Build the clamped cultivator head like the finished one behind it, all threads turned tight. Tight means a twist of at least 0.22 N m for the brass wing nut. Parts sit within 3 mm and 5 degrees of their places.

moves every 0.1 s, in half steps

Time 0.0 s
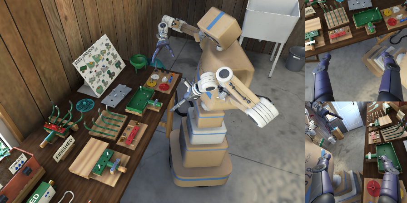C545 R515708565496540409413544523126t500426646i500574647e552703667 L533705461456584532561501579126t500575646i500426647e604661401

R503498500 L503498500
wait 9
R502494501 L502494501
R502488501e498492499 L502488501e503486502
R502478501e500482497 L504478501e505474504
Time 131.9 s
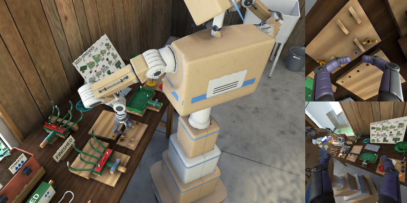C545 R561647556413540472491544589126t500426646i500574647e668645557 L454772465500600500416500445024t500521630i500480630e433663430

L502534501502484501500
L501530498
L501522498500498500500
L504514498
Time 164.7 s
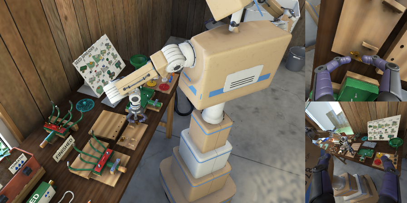C545 R582648564413540472491544590126t500426646i500574647e689645565 L473775485500600500400500494024t500521630i500480631e457671444

L503524500
L501510498
hold
L501498498
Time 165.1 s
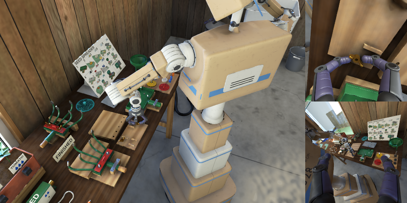C545 R582647564413540472491544590126t500426646i500574647e689645565 L473778485500600500400500495024t500521630i500480630e458673444

hold
Lt500494500i500505500
hold
hold
Lt500497500i500505500
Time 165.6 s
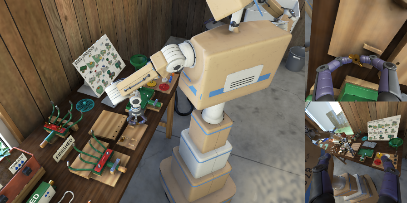C545 R582648564413540472491544590126t500426646i500574647e689645565 L473778485500600500400500494014t500516630i500484631e458673444

Lt500499499i500505498
Lt500493495i500514492
Lt500487490i500522484
Lt500489492i500518488
Lt500491496i500514493
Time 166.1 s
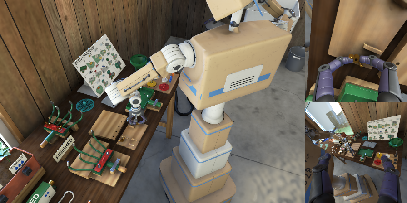C545 R582648564413540472491544590126t500426646i500574647e689645565 L473778485500600500400500494011t500515629i500486629e458673444

Lt500493497i500512495
hold
Li500512494
hold
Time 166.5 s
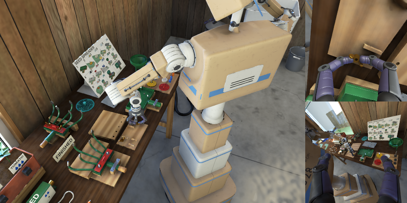C545 R582647564413540472491544590126t500426646i500574647e689645565 L473778485500600500400500494011t500515629i500487630e458673444

hold
hold
L501494498
L501490498
L501482498
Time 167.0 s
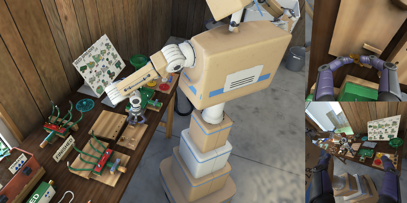C545 R582647564413540472491544590126t500426646i500574647e689645565 L473777485500600500400500494011t500515629i500487630e458673444

L501476498
L501468498
L500464500
L501474498
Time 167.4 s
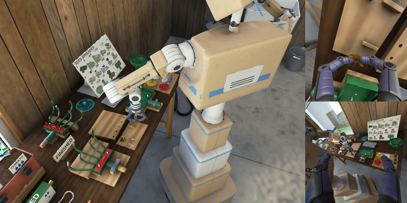C545 R582647564413540472491544590126t500426646i500574647e689645565 L473771486500600501400500494011t500515629i500487630e456670443

hold
hold
L501498498
L501492498
L501468498
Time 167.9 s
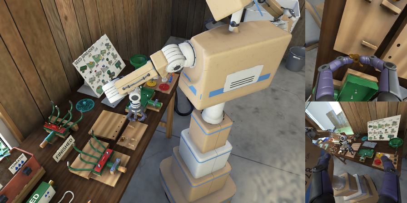C545 R582648564413540472491544590126t500426646i500574647e689645565 L473770485500600500400500494011t500515629i500487630e455669443

L500440500
L501414498t500492496i500513492
L501402496498498499500t500490495i500516491
L491398479498488499500t500489493i500518488
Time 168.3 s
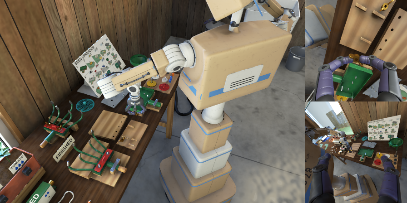C545 R582647564413540472491544590126t500426646i500574647e689645565 L473752485500600501400500493011t500515629i500487630e452660442

L478408459498476499500t500487492i500521486
L462438430498460499500t500486491i500523484
L452472410500448497500t500484490i500525482
L444490400501442498500
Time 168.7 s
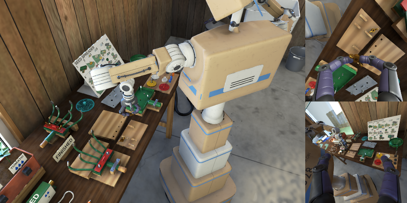C545 R582647564413540472491544590126t500426646i500574647e689645565 L464742470500600500407500464011t500514629i500487630e449641431

L443496399500442500500
L441496398500440500500t500486491i500523484
L443496399500440500500i500522485
L444494400502442501500i500523484e515450483
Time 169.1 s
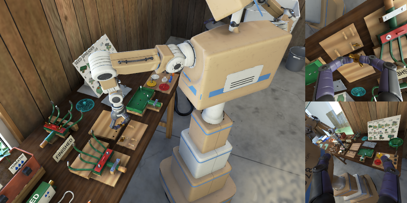C545 R582648564413540472491544590126t500426646i500574647e689645565 L452742449500600500430500428011t500514629i500487630e451622426

L444496400502442501500t500489493i500519488
L444496400500442500500t500493496i500513492
L447498400500442500500i500512493
L445496398500442500500
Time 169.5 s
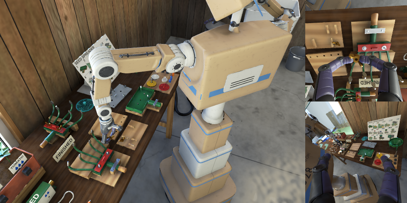C545 R582647564413540472491544590126t500426646i500574647e689644565 L440742428501600500466501406011t500515629i500487630e453617423

L446498401499442502500
L447502402499442502500
L449510406499446502500
L463532429500460500500
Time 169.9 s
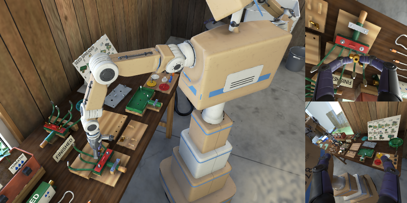C545 R582647564413540472491544590126t500426646i500574647e689644565 L429744409501600500505500400011t500515629i500487630e453622422

L477556456499474502500
L490560483i500514492
L498548493t500491495i500516490
L502524497500500503500t500489493i500518488
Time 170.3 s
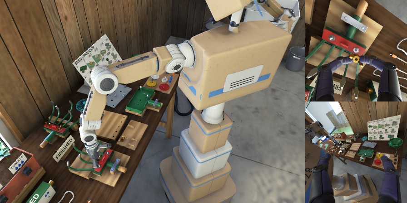C545 R582647564413540472491544590126t500426646i500574647e689644565 L427755405501600500513500401011t500515629i500487630e452635423

L503508500t500492496i500514492
Lt500493496i500512493
hold
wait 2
L501508498
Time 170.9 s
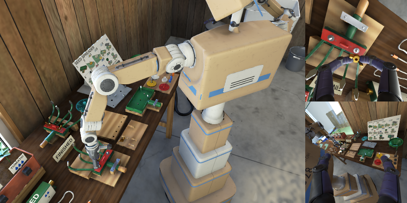C545 R582647564413540472491544590126t500426646i500574647e689644565 L427756405500600500513500401011t500515629i500487630e452637423

L501520498
L504524498
L504522498
L501516498500500500500
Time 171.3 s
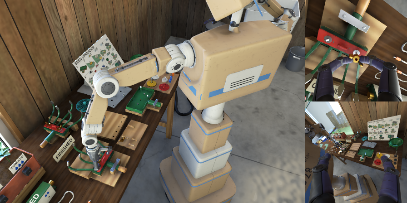C545 R582647564413540472491544590126t500426646i500574647e689644565 L426761405500600500513500401011t500515629i500487630e452642424

L503510500
L501502498
hold
hold
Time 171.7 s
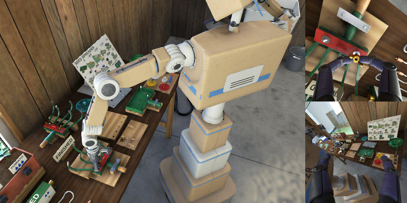C545 R582647564413540472491544590126t500426646i500574647e689644565 L426763405500600500513500401011t500515629i500487630e452644425

hold
L503498500
L503500500
L503502500
L501502498
L501502498
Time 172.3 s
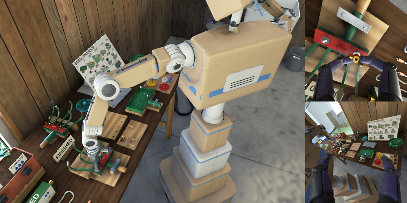C545 R582647564413540472491544590126t500426646i500574647e689644565 L426763406500600500513500401011t500515629i500487630e452645425

L502504497i500514492
Lt500491495i500516490
L502506497t500489494i500518488
L501504498t500493497i500513492
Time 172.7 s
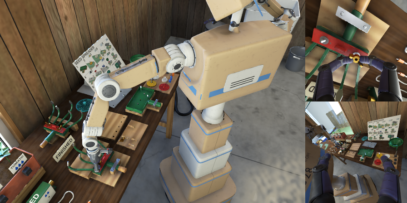C545 R582647564413540472491544590126t500426646i500574647e689644565 L426765405500600500513500401011t500514629i500487630e452647425

L503502500t500494497i500512493
hold
L503498500
hold
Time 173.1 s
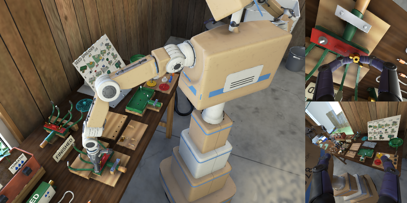C545 R582647564413540472491544590126t500426646i500574647e689644565 L426765405500600500513500401011t500515629i500487630e453648425

hold
L503498500
hold
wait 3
L504496501
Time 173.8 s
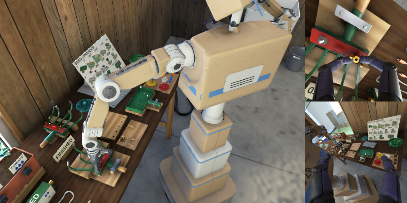C545 R582647564413540472491544590126t500426646i500574647e689644565 L426766405500600500513500401011t500515629i500487630e453648425

hold
Lt500492496i500513492
Lt500491495i500516490
Lt500489494i500518488
L504498501500504500500t500486492i500521485
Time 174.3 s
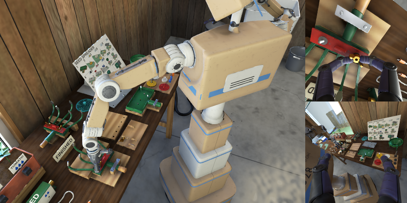C545 R582647564413540472491544590126t500426646i500574647e689644565 L426765405500600500513500401011t500515629i500487630e453648425

L504498501500522500500t500485491i500523483
L504500501500546500500t500484491i500524483
L507500500500576500500i500524482
L507500500500602500500
